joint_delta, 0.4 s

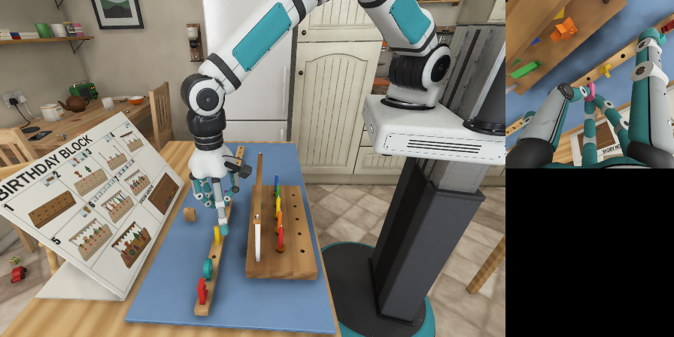R joints -41 46 82 1 53 29, 523 413 115, -2 -1 -100, 98 21 -2, 8, tips 0 -13 146, 101 -33 139, 7 9 147, -7 9 146, -102 -33 138. Torso joints 766. Base. Camera 311 825 473, 25 -83 -51, -96 -27 -2

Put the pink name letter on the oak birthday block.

R465386544500571536492t500505497i501500499m497496497r503496497l506502503
